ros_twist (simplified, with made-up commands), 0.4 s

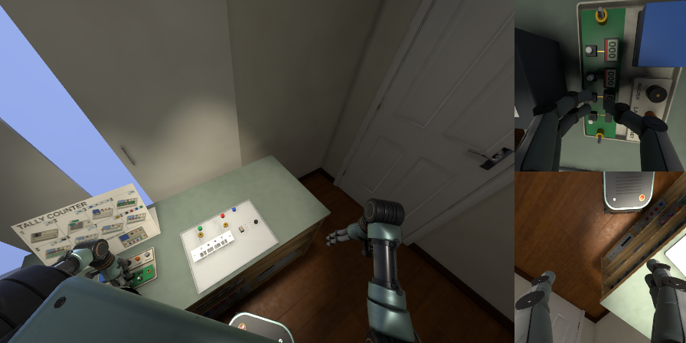R 451 -261 1013, 0 0 -100, 0 100 0, 126, tips 0 -75 146, 12 74 147, -12 74 147. L 176 594 830, -11 -9 -99, 77 62 -14, 16, tips 0 13 141, 12 -20 147, -12 -20 147. Base. Head 14 46. Camera 129 15 1665, 68 16 -72, 23 -97 0

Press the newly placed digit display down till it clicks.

right_twist: {linear: {x: -0.001, y: -0.001, z: 0.000}, angular: {x: 0.00, y: 0.00, z: 0.00}}
right_gripper: {position: 0.126}
right_thumb: {thumb_x: 0.000, thumb_y: 0.000, thumb_z: 0.000}
right_index: {index_x: 0.000, index_y: 0.000, index_z: 0.000}
right_middle: {middle_x: 0.000, middle_y: 0.000, middle_z: 0.000}
left_twist: {linear: {x: -0.002, y: 0.000, z: 0.016}, angular: {x: 0.00, y: 0.00, z: 0.00}}
left_gripper: {position: 0.038}
left_thumb: {thumb_x: 0.000, thumb_y: 0.019, thumb_z: 0.004}
left_index: {index_x: 0.000, index_y: 0.000, index_z: 0.000}
left_middle: {middle_x: 0.000, middle_y: 0.000, middle_z: 0.000}
cmd_vel: {linear: {x: 0.000, y: 0.000}, angular: {z: 0.000}}
head: {pan: 0.00, tilt: 0.00}
